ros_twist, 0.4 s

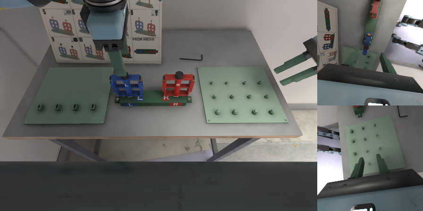R 493 -369 95, 0 62 -79, 100 1 0, 36. L 455 84 193, 1 1 -100, -100 -3 -1, 60. Base. Head 0 60. Camera 189 0 443, 50 0 -87, 0 -100 0

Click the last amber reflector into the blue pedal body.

right_twist: {linear: {x: 0.000, y: 0.000, z: 0.000}, angular: {x: 0.00, y: 0.00, z: 0.00}}
right_gripper: {position: 0.036}
left_twist: {linear: {x: -0.039, y: 0.211, z: 0.044}, angular: {x: 0.00, y: 0.00, z: 0.00}}
left_gripper: {position: 0.060}
cmd_vel: {linear: {x: 0.000, y: 0.000}, angular: {z: 0.000}}
head: {pan: 0.00, tilt: 0.00}
